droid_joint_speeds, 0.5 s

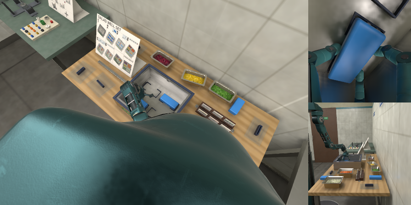R joints -53 19 66 -28 -73 -111, 349 315 33, -17 2 -98, -97 17 17, 65, tips 0 -48 152, 32 18 151, -32 18 151. Torso joints 808. Base. Camera 82 29 880, 35 20 -91, 49 -87 0

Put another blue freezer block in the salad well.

[0.00, 0.00, 0.00, 0.00, 0.00, 0.00, 0.38, 0.000, -0.048, 0.007, 0.054, 0.031, 0.010, -0.054, 0.030, 0.009, 0.000, 0.000, 0.000, 0.000]
